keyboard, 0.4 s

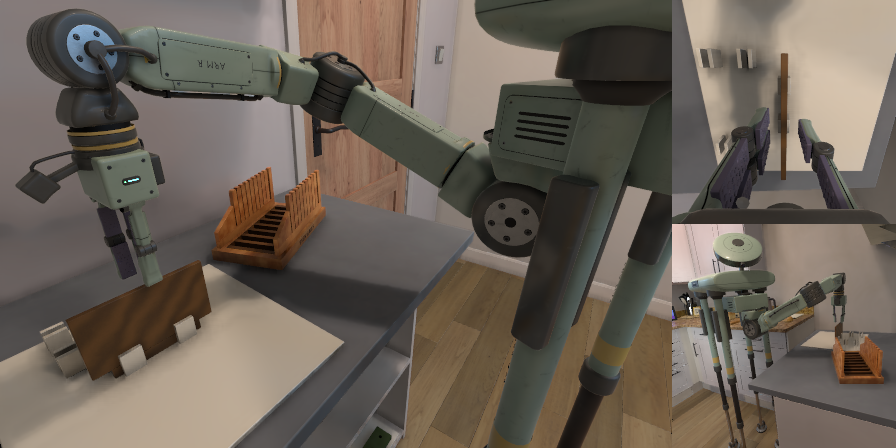R -253 233 386, 0 100 -1, 77 0 -64, 31. Base. Camera 379, -1 42 91, 100 2 0

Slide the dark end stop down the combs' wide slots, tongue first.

> d1 f22
